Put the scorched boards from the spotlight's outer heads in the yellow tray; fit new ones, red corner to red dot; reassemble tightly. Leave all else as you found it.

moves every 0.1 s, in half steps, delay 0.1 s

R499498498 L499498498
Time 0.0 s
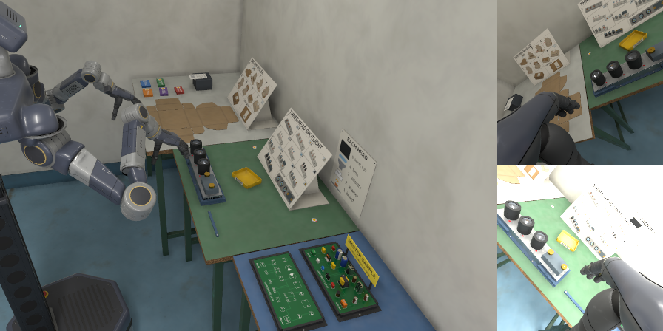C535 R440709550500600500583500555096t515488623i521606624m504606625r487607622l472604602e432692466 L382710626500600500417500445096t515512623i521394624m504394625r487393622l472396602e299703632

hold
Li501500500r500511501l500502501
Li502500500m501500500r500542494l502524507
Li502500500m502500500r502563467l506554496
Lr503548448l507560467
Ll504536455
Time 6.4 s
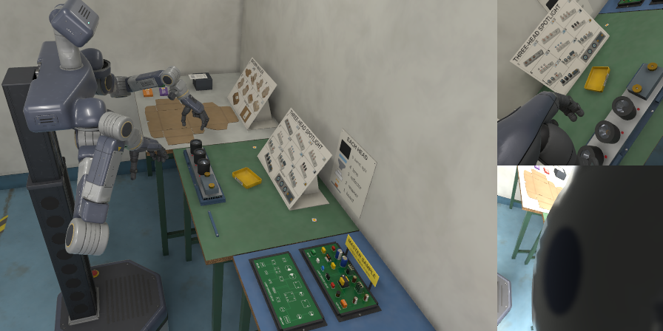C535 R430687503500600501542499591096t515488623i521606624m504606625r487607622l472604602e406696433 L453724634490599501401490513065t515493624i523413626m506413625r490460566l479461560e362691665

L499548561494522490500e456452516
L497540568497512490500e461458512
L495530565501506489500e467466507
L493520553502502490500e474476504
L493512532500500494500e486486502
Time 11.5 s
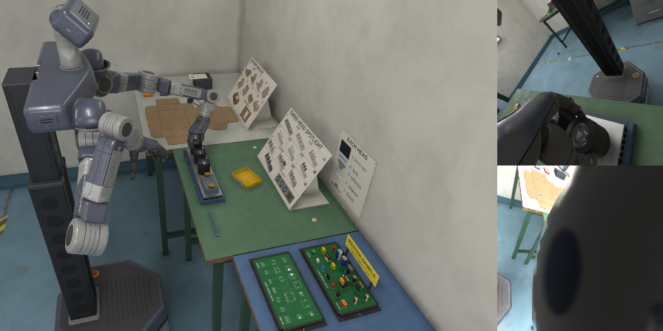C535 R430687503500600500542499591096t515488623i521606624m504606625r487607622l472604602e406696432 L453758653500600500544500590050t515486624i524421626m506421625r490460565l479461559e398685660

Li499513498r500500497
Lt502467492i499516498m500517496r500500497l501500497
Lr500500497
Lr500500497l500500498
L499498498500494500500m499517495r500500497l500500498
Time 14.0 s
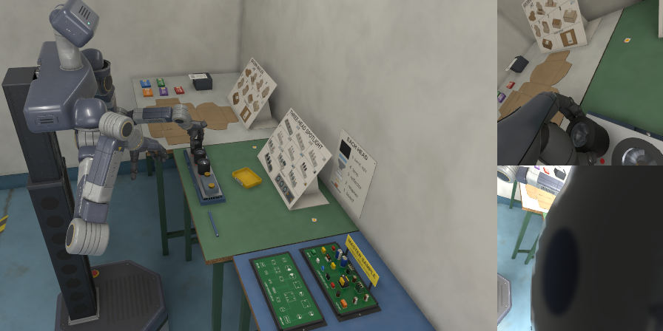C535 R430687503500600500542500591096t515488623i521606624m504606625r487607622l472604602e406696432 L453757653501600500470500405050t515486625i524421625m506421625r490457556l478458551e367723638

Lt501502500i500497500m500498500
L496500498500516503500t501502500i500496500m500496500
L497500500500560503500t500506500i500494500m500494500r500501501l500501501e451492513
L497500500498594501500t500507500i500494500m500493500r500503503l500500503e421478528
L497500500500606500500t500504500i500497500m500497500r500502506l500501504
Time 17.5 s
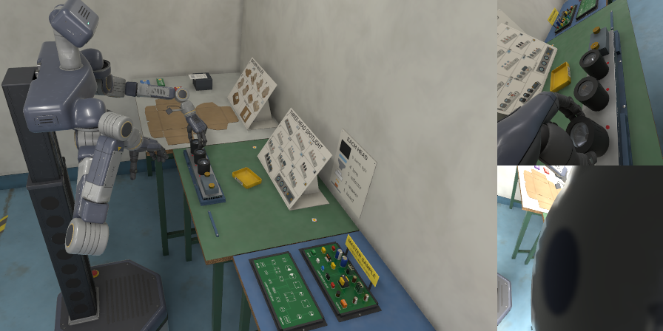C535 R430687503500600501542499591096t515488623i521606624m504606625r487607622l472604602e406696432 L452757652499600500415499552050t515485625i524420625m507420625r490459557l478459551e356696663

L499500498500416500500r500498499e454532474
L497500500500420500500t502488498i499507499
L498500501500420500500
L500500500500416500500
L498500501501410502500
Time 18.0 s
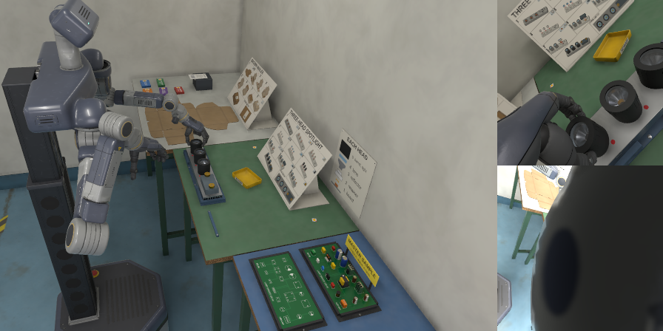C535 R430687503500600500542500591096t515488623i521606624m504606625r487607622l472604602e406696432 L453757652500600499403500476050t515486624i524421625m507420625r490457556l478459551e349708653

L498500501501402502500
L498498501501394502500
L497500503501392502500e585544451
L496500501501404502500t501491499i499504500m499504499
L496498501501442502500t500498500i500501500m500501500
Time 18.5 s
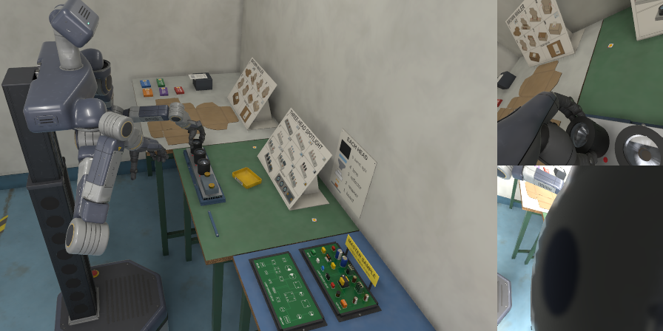C535 R430687503500600500542500591096t515488623i521606624m504606625r487607622l472604602e406696432 L453757652501600500463500407051t516486624i524421625m507420625r490457556l478459551e365723638

L496500501500478503500t500501500i500499500m500499500
Lt500502500i500498500m500497500
L496500498501514502500t500503500i500496500m500496500
L497500500501554502500t500505500i500495500m500495500r500500501l500500501e454492513
L499500498498592501500t499505500i500495500m500496500r500500503
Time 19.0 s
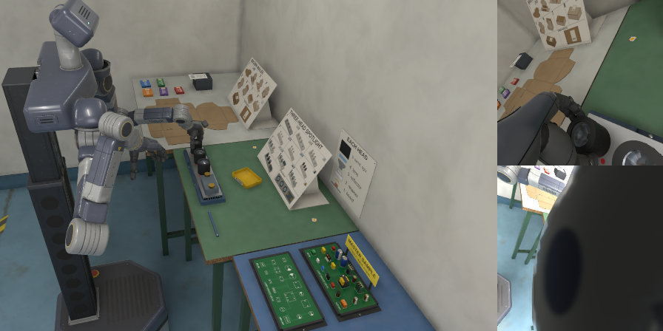C535 R430687503500600500542499591096t515488623i521606624m504606625r487607622l472604602e406696432 L453757652500600500455500411060t516490624i524416625m507416625r490457556l478458551e364722639

L497498500500606500500r500501503l501502505e419460543
L497498500499606498500t499501500r500502506l500501503
L496500501497600500500r500501504l501502504
L497500500499592498500r499500504l501502503
L497500500499586498500r500500502l501501503
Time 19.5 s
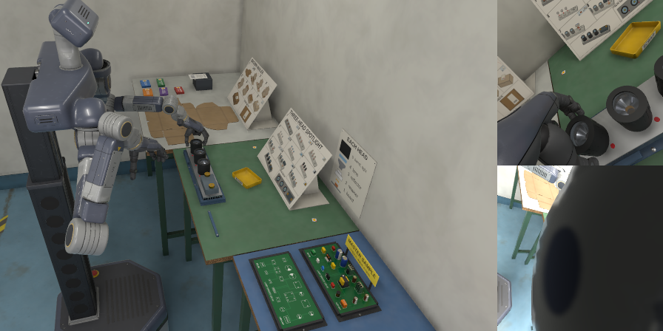C535 R430687503500600500542499591096t515488623i521606624m504606625r487607622l472604602e406696433 L452757652499600500401499486065t515493624i524413625m506413625r490459563l479461557e349706654

L498498501499582498500r500500502
L498496501499580498500r500500502
L498496501499584498500l500500501
L500498500499588498500r500501501
L502498499499594498500
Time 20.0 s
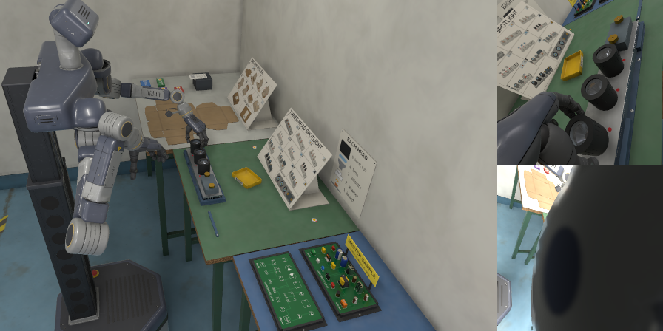C535 R430687503500600500542499591096t515488623i521606624m504606625r487607622l472604602e406696432 L452757653499600500421499561065t515493624i524413625m506413625r490459566l479461559e358696663

L500498500500602500500e598476514
L499498498500608500500
L499498498500608500500t500498500i500502500m500502500
L499498498500606500500t500496500e617464487
L499498498500606500500t500490500i499505500m500504500r500500498l500499498
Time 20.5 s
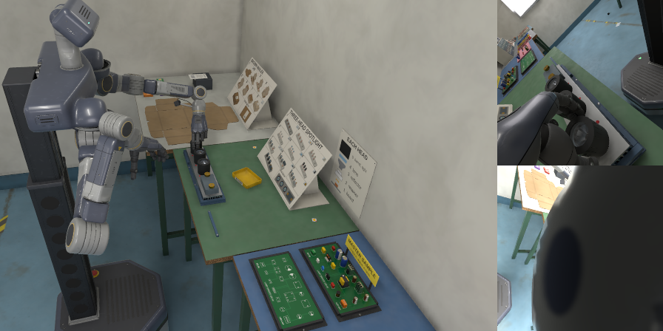C535 R430687503500600500542500591096t515488623i521606624m504606625r487607622l472604602e406696432 L452757653500600500509500600062t515492624i524415625m506415625r490460566l479461559e387689663

L498498501500576500500t501481499i499509500m500509499r500500497
L499500498501536502500t500497500i500504500m500504500r500500501l500500501
L496500498t499498500
Lt499486498i500506499m500506499r500499500l501500500
Lt501474495i499511499m500511498r500500497l501500497
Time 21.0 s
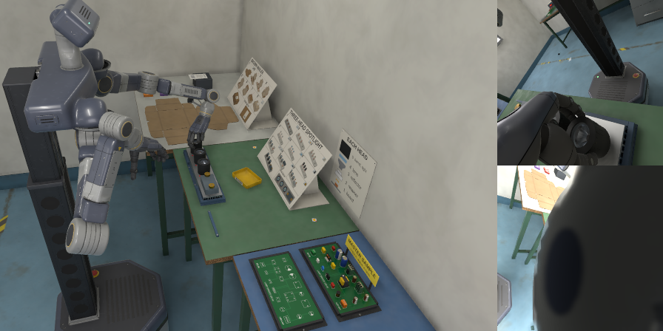C535 R430687503500600500542500591096t515488623i521606624m504606625r487607622l472604602e406696432 L452757653500600500544500590051t515486625i524421625m506420625r490460566l479461559e397686660

Lt502471494i499512499m500512497
Lt502476496i499509499m500510498r500500497l501500497
L497500497500468500500t501481497i499507499m500508498r500500497e472504511
L497500497502424499500t501484497i499506499m500506498r500500497l500500498
L496500498502400499500t500487498i499504499m500505499r500500497l500500498e397530524
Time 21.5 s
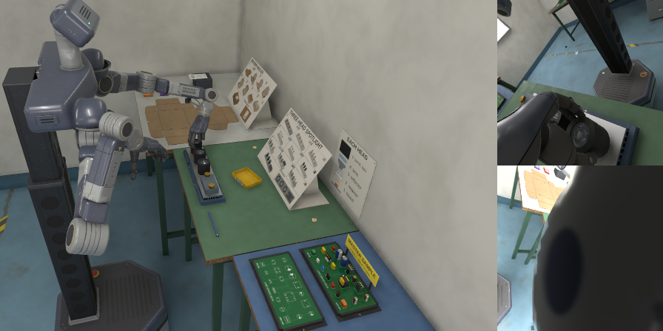C535 R430687503500600501542499591096t515488623i521606624m504606625r487607622l472604602e406696432 L453757653500600500518500598050t516486625i524422625m506421625r491460561l479461555e390688662

L497500500500392500500t500488499i499503500m500504500l500500498
L497500500500392500500t501488499r500499497l500499498e386532505
L499500498502392499500t502487499i499504500m500505499
L499500498502398499500t502488499i499505500l500499499e403522491
L498500501502406499500m500506499r499499499l500499499
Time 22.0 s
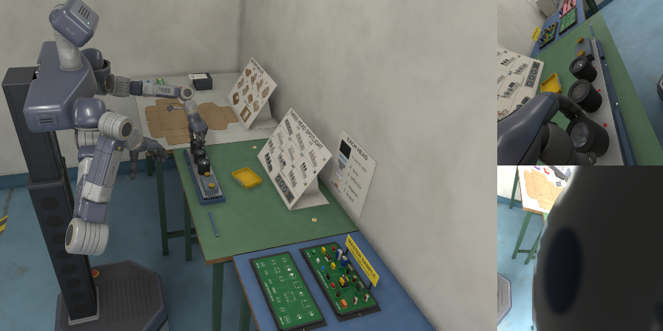C535 R430687503500600500542500591096t515488623i521606624m504606625r487607622l472604602e406696432 L452757653499600500426499567050t515485625i523420625m506420625r491459557l479460552e360695663

L497502500500412500500
L499502498500416500500e453532472
L499500498500420500500t501489498r500498499l500499500
L499500498500418500500
L499502498500414500500
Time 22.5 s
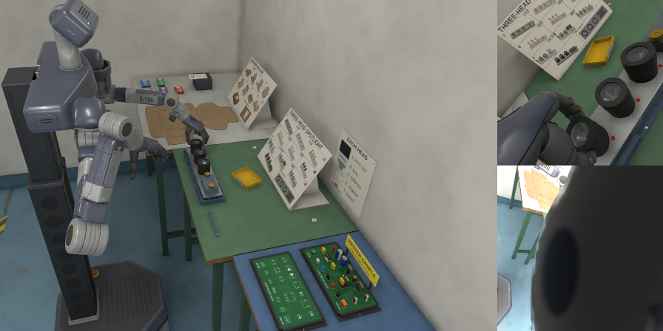C535 R430687503500600500542500591096t515488623i521606624m504606625r487607622l472604602e406696432 L453757652500600500400500493050t515485624i523420626m506420625r490457556l478458551e349704656

L498500501500408500500
L498500501501400502500t502487498i500506499
L498500501501394502500
L498500501500392503500e586544453
L497500500500404503500t501491499i499503500m500504499
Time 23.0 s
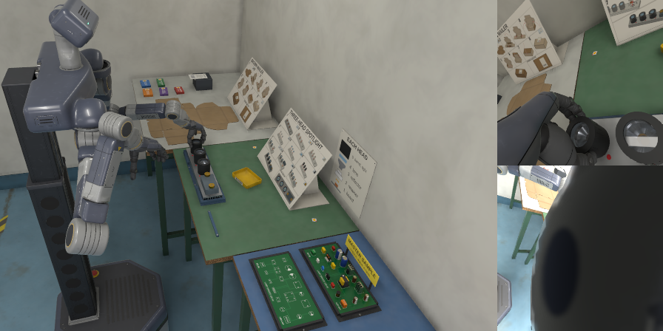C535 R430687503500600500542500591096t515488623i521606624m504606625r487607622l472604602e406696432 L453757652501600499447500415050t516486624i524421625m506420625r490457556l478458551e361722639

L497500500503442503500t500498500i500501500m500501500
L496500501501478502500t500501500i500499500m500499500
L494500500500494503500t501502500i500497500m500497500
L494500500500512503500t501503500i500496500m500496500
L497500500498554501500t500505500i500495500m500495500r500501501l500500501e452490515
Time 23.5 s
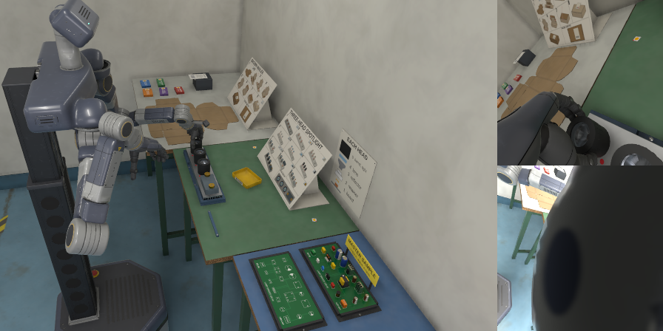C535 R430687503500600500542499591096t515488623i521606624m504606625r487607622l472604602e406696432 L453757653500600500468500405056t516488624i524418625m506417625r490457556l478458551e367723637

L497500500498592501500t500505500i500495500m500496500r500502504l501502503
L496500501500606500500r500501503l500501503e420462542
L497500500499606498500t500502500r500501506l501502505
L497500500499598498500l500500503
L497500500500592500500r500500503l500500503
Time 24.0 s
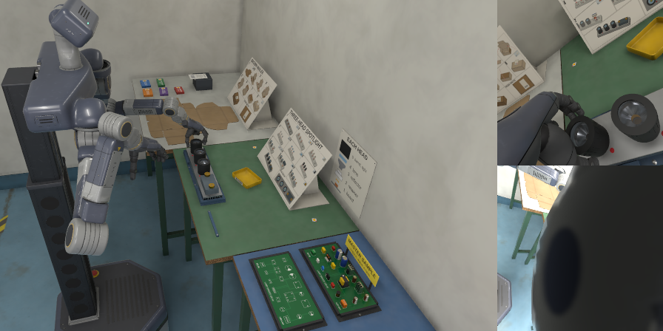C535 R430687503500600500542499591096t515488623i521606624m504606625r487607622l472604602e406696432 L453757652499600500405499469065t516493624i524413625m506413625r490459563l478460557e350711650

L497498500500588500500r500500502l500500502
L498498501499582498500r500500502
L498498501499580498500
L498496501497584500500r500501501l501500501
L500496500497588500500r500501501
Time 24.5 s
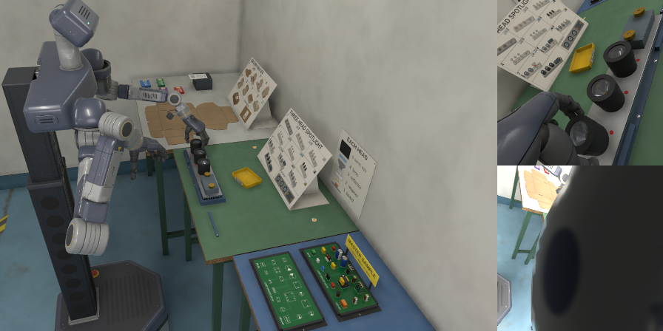C535 R430687503500600500542499591096t515488623i521606624m504606625r487607622l472604602e406696432 L452757653499600501412499547066t515494624i524413625m506413625r490459565l479460559e355697662

L502498499499596498500l500501501
L499498498499602498500e595476513
L499498498500606500500
L500498500500608500500t500498500i500502500m500502500
L499498498500608500500t500496500e617464487
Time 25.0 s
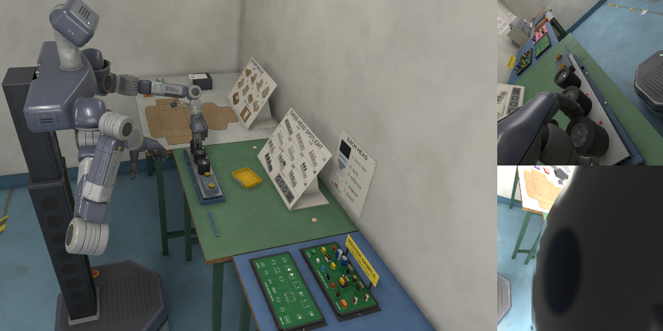C535 R430687503500600500542500591096t515488623i521606624m504606625r487607622l472604602e406696432 L453757653500600500489500599064t515493624i524413625m506415625r490460566l478461560e381691664

L497500497500606500500t500489500i499505500m500504500r500500498l501499498
L497498500500576500500t500481499i499509500m500509499r500500497
L497498500501536502500t499497500i500504500m500504500r500500501l500500501
Lt499500500
Lt500488498i500505499m500506499r500499500l501500500
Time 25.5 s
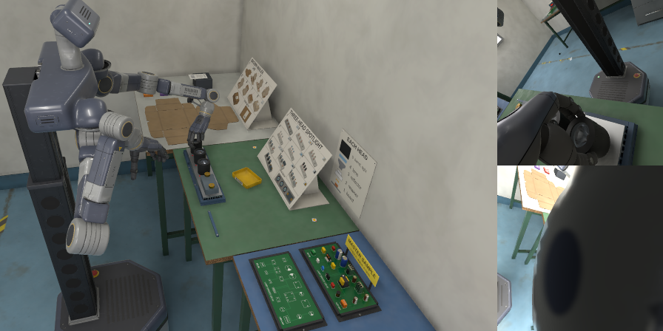C535 R430687503500600500542500591096t515488623i521606624m504606625r487607622l472604602e406696432 L453757653500600499544501590053t516487625i524420625m506420625r490460566l478461560e397686660

L497500500502500499500t501475496i499511499m500511498r500500497l501500497
L499500498t502470493i499513498m500513497
Lt501475495i499510499m500511497r500500497l500500497
L499500498500468500500t501480496i499507499m500509498r500500497e475502511
L497500497500422500500t500483497i499506499m500507498r500500497l501499498
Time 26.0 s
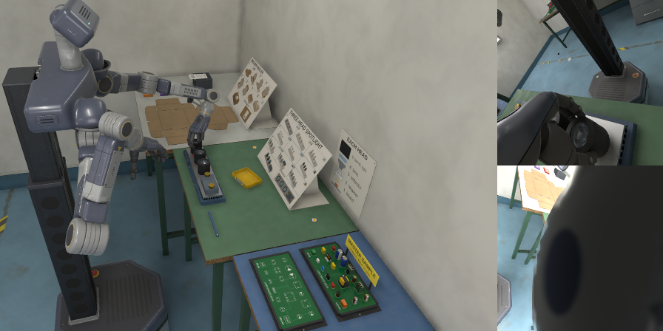C535 R430687503500600500542500591096t515488623i521606624m504606625r487607622l472604602e406696432 L453757653500600500535500594049t516485624i524422625m506421625r490460561l479461556e395686661

L496500498500398500500t500486498i499505500m500506499r500500497l501499498
L497500500500394500500t500488499i499503500m500505500l500499498e390532515
L499500498500394500500t501489499r500499497l500500498
L499500498502392499500t501490499m500505499l500500498e388528495
L499500498502398499500l500499498
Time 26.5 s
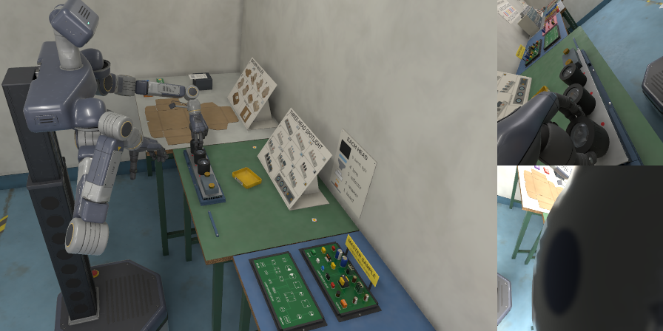C535 R430687503500600500542499591096t515488623i521606624m504606625r487607622l472604602e406696432 L452757652500600500440500580050t515485624i523421625m506420625r491459557l479460552e365695664

L498500501500406500500r499499499
L497500500500410500500t501489499m500506499
L497500500500414500500t501488499i500505500r499498499e453530472
L497500500500416500500m500507499
L499500498501416502500t501488498i499506499
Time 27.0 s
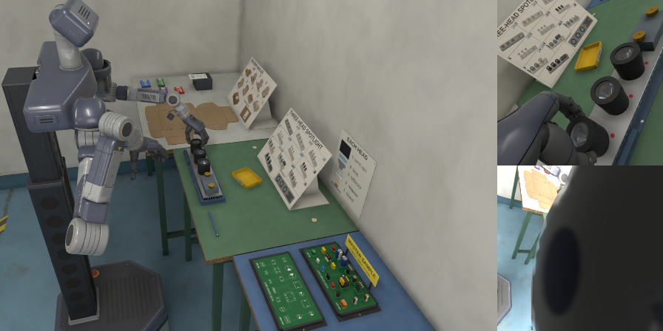C535 R430687503500600500542500591096t515488623i521606624m504606625r487607622l472604602e406696432 L452756652500600500400500508050t516485625i524420626m506419625r490457556l478459551e349702657

L499500498501414502500
L498500501500408500500
L498500501500398500500
L498500501500392503500
L497500503500392503500e588540459
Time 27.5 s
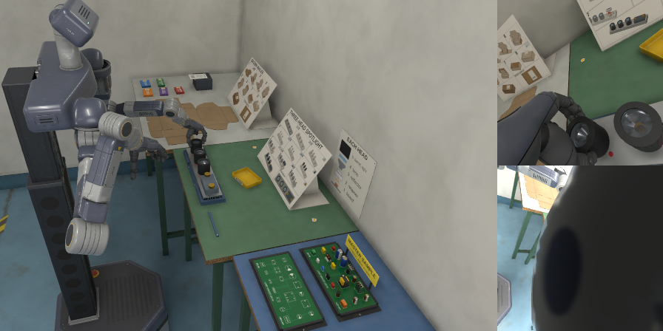C535 R430687503500600500542500591096t515488623i521606624m504606625r487607622l472604602e406696432 L453756652501600499433500426050t516485624i523421625m506420625r490457556l478459551e357721641

L496500501501408502500t501492499i500503500m500504499
L496500501503446503500t500498500i500501500m500501500
L494500500500480503500t500501500i500499500m500498500
Lt500502500i500497500m500497500
L497500500500516503500t500503500i500496500m500496500
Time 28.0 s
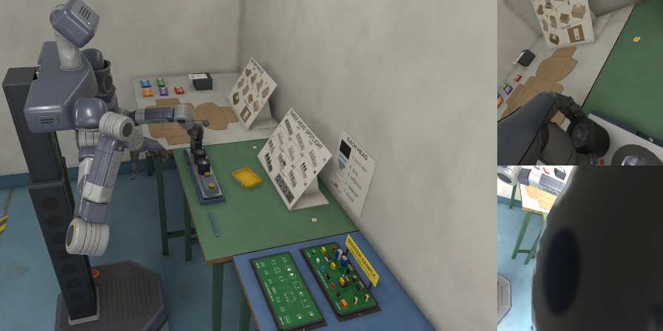C535 R430687503500600500542499591096t515488623i521606624m504606625r487607622l472604602e406696432 L453756653501600500472500404054t516487624i524419625m506418625r490457556l478459551e368723637

L497500500500560503500t500506500i500494500m500494500r500501501l500501501e449490514
L497500500500594500500t499505500m500496500r500501502l501502503
L497498500499606498500r500502506l500502505e419462543
L497500500499606498500r500501504
L497500500500600500500l500500502
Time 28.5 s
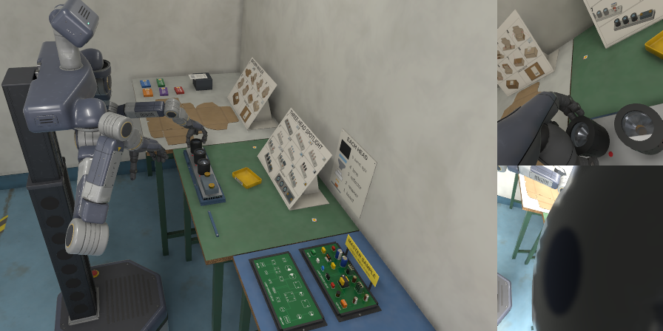C535 R430687503500600500542499591096t515488623i521606624m504606625r487607622l472604602e406696432 L453757652499600500411499454065t515493624i524413625m506413625r490459561l478461556e352715646

L497500500499594498500r500500502l501500502
L497498500499590498500
L497498503499584498500r500500502
L498496501499584498500r500500502l500500502
L500496500499588498500r500500502
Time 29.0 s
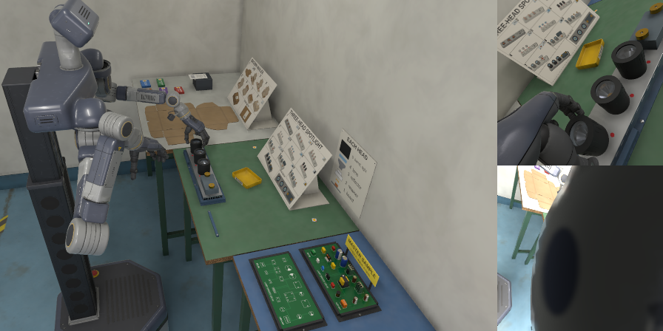C535 R430687503500600500542499591096t515488623i521606624m504606625r487607622l472604602e406696432 L452757653499600501407499536065t515493624i524413625m506413625r490459564l479461558e352698661

L502498499497590500500r500500502
L500498500497596500500
L500498500499604498500e601470514
L499498498500608500500
L499498498502608499500t500499500i500501500
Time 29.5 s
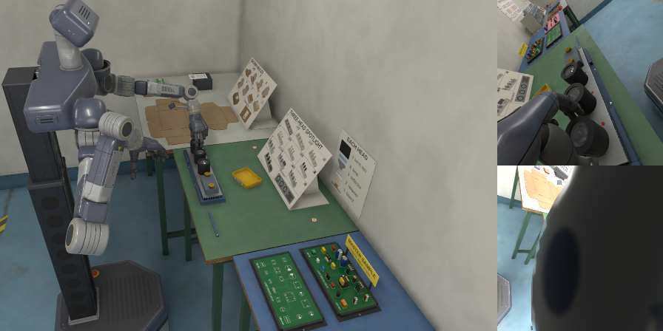C535 R430687503500600500542500591096t515488623i521606624m504606625r487607622l472604602e406696432 L452757653500600500475500597065t515493624i524413625m506413625r490459566l478461559e377692664

L499498498500606500500t500494500i500503500m500502500e614464482
L499498498500600500500t500487499i499507500m501505499r500500498l501499498
L499498498500564500500t501478498i499511500m500511499r500500497
L497500500501526502500t500501500i500503500m500502500r500500501l500500501
L496500498503508500500t499499500i500501500m500499501
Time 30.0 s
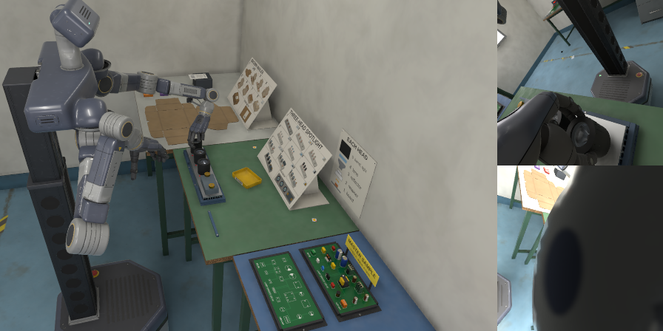C535 R430687503500600500542500591096t515488623i521606624m504606625r487607622l472604602e406696432 L453756653500600499544501590051t516486624i523420625m506420625r490459564l479460558e397686660

Lt500486498i500506499m500505499r500500501l500501500
Lt501474496i499512499m500511498r500500497l501500497
Lt502470493i499514498m500513497
L499500498500494500500t502475495i499511498m500510498r500500497l501499497
L499500498500460500500t501478496i499510498m500508498r500500497e465508511
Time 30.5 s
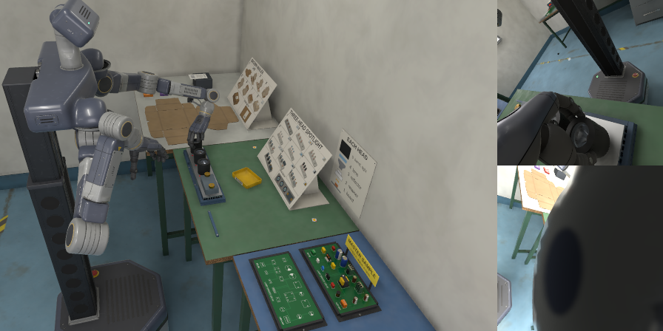C535 R430687503500600500542500591096t515488623i521606624m504606625r487607622l472604602e406696432 L453756653500600500543500590049t515485624i524422625m506421625r490459562l479461556e397686660

L497498497500422500500t501482497i499508499m500507499l500500498
L496498498500406500500t500485498i499507500m500505499r500500497l500500498e406528522
L497498500500404500500t500487498i500506499m500504499l500500498
L499498498500404500500t501488498i500506499r500499497l500499498e399530505
L499498498502404499500t502489499i499505500l500499498
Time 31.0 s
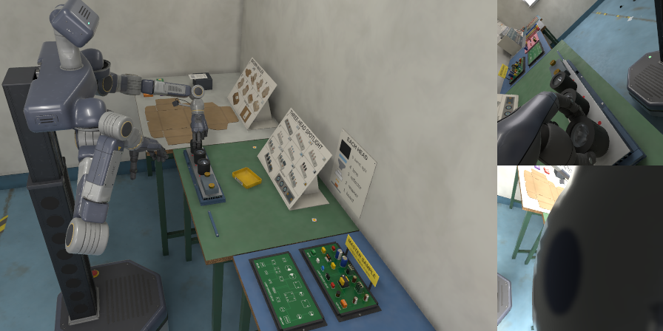C535 R430687503500600500542500591096t515488623i521606624m504606625r487607622l472604602e406696432 L452756653499600500461500592050t514485624i524421625m507420625r490459558l479460553e372693664

L499498498502404499500e406522491
L499498498499404498500t502487498i499507499m499506499r500499499l500499499
L499498498499410498500t502486498
L497498500500414500500r499499499e450530472
L499498498500416500500m500506499r499499499
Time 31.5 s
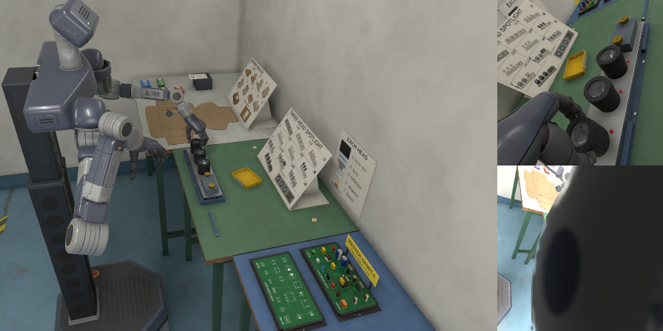C535 R430687503500600500542499591096t515488623i521606624m504606625r487607622l472604602e406696432 L452756652500600500404500529050t516485624i524421625m506420625r490458556l478458551e351700660

L499498498500416500500i499508499e479546463
L499496498500414500500
L500496500500408500500
L498496501501404502500
L498494501501404502500
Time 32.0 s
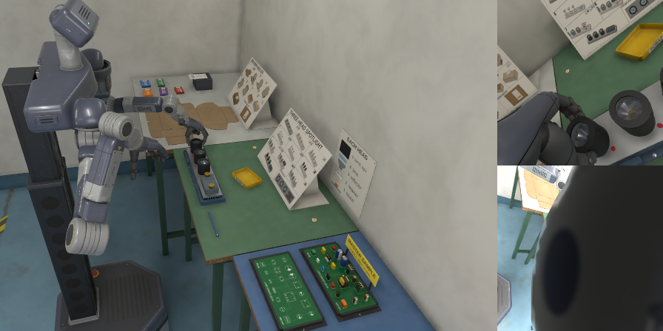C535 R430687503500600500542500591096t515488623i521606624m504606625r487607622l472604602e406696432 L453756652500600499415500447050t516485624i524421625m506420625r489457556l478458551e352716645

R499500498 L498496501501404502500e571540457
L498496501501402502500
L496498498501420502500
L495502497501460502500
hold
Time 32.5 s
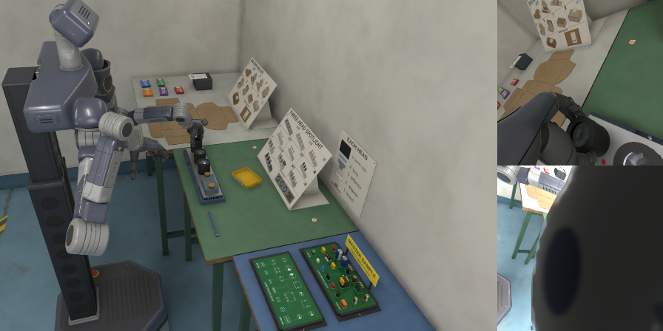C535 R430687503500600500542500591096t515488623i521606624m504606625r487607622l472604602e406696433 L453755652501600500471500404050t516485624i523421625m506420625r489457556l478458551e368723637

hold
L497500500500500503500
hold
hold
hold
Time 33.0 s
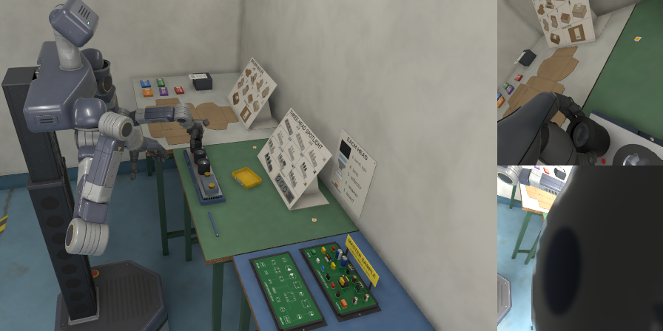C535 R430687503500600500542499591096t515488623i521606624m504606625r487607622l472604602e406696432 L453755652500600500472500404050t516485624i523421625m506420625r489457556l478458551e369723637

L498490501e503494510
L498478501e506492513
L497462500e510490515
L499450498t500487498e514486517
L500444500e517484520
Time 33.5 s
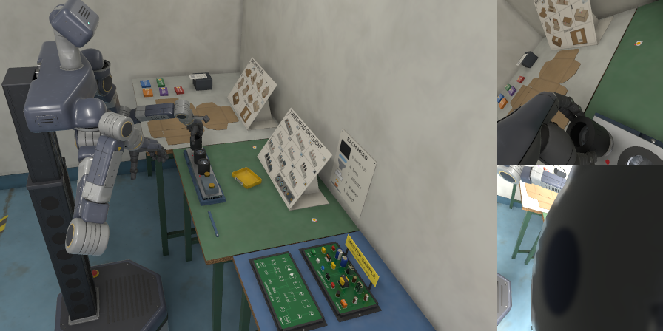C535 R430687503500600501542499591096t515488623i521606624m504606625r487607622l472604602e406696432 L453748652500600500472500404050t516485624i523421625m506420625r489457556l478458551e371721641

L500444500500504500500e518482521
L509452495500514500500e517482523
L523462491500526500500
L540474485500544500500
L551482480500560500500
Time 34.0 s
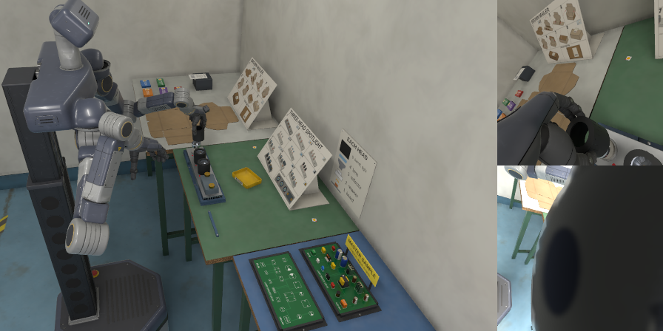C535 R430687503500600500542499591096t515488623i521606624m504606625r487607622l472604602e406696432 L458736650500600500452500412050t516485624i523421625m506420625r489457556l478458551e376716646

L560494475499572498500e502476524
L566504473499578498500e505474525
L567516474499578498500e510476521
L569528473499578498500e517478517
L567544474500576497500e523480512
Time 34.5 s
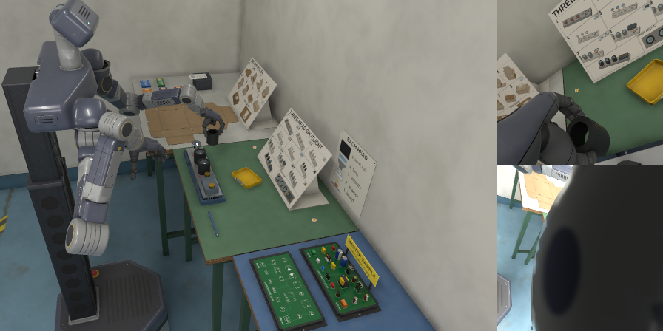C535 R430687503500600500542499591096t515488623i521606624m504606625r487607622l472604602e406696432 L477739643499600500406499466050t516485624i523421625m506420625r489457556l478458551e379709652

L560560475500570497500e528484505
L547574481500554497500
L532580488500538497500
L515572493499522498500
L503558497499508498500
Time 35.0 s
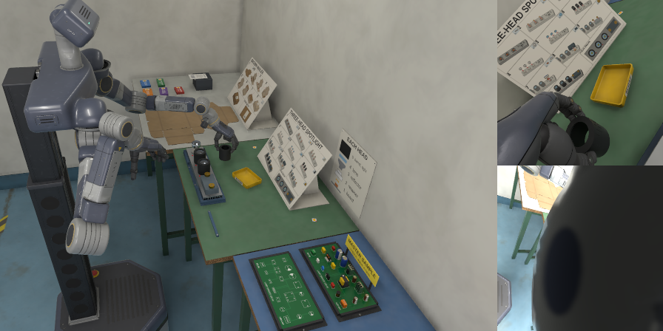C535 R430687503500600500542499591096t515488623i521606624m504606625r487607622l472604602e406696432 L489758639499600500401499511050t516485624i523421625m506420625r489457556l478458551e386708651

L499544498
L497534500
L497524500
L499516498t500490499i499506500m500504500
Lt500496500i500502500m500501500
